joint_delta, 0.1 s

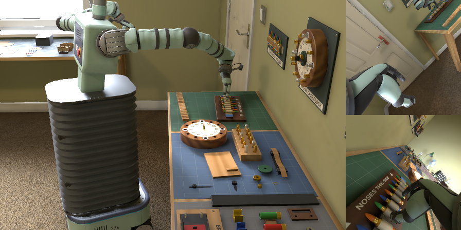R joints 98 34 -119 52 -119 119 -70, 572 -303 60, -5 -11 -99, -48 -87 12, 30, tips 13 10 104, 12 69 105, 6 37 62. L joints -41 70 60 134 116 -80 21, 301 421 202, 0 0 -100, -94 34 0, 26, tips 13 -12 104, 13 -66 105, 5 -36 62. Torso joints 224. Base. Camera -285 -1783 753, 33 84 -42, 93 -37 -1

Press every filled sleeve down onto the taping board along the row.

R493510500507499489507501t500500500i500500500m500500500 L500500499499500500499501t501500500i500500500m500500500 B500500500
